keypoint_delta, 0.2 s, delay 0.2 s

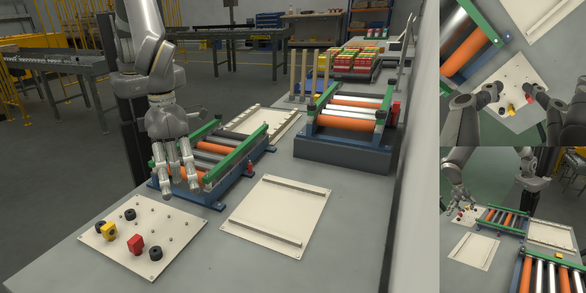R -145 377 624, 1 100 -5, 27 -5 -96, 38, tips 0 -31 175, 30 124 157, 0 30 178, -30 125 157. Base. Camera 538, -4 45 89, 100 8 0

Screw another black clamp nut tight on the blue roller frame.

R466524410498500502504498495t500500500i500500500m500500499r500499501 B500500500
